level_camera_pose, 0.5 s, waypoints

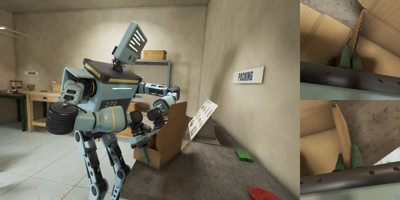R 9 365 641, 39 88 -28, -60 1 -80, 10. L 144 364 807, 52 84 -17, -32 1 -95, 2. Base. Camera 391, 1 12 99, 100 -5 0
R502591410539588472440501420010 L536591452552584483468501405002 B500500500

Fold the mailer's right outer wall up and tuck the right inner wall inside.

R502595410540587471440501420000 L536590451553582479468497405012
